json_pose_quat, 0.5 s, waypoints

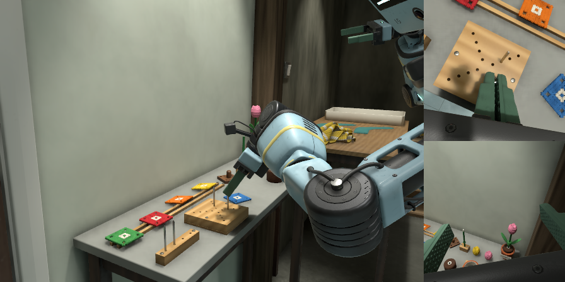R 387 -320 480, 94 29 -17, 33 -90 30, 110. L 557 251 76, 52 11 -85, 20 -98 -1, 3. Camera 234 955 362, 46 -86 -21, -88 -47 1
{"right": {"position": [0.387, -0.320, 0.480], "rotation": [0.005, 0.731, 0.229, 0.643], "gripper": 0.110}, "left": {"position": [0.557, 0.251, 0.076], "rotation": [0.032, -0.956, -0.094, -0.275], "gripper": 0.003}}

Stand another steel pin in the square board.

{"left": {"position": [0.557, 0.252, 0.069], "gripper": 0.016}}
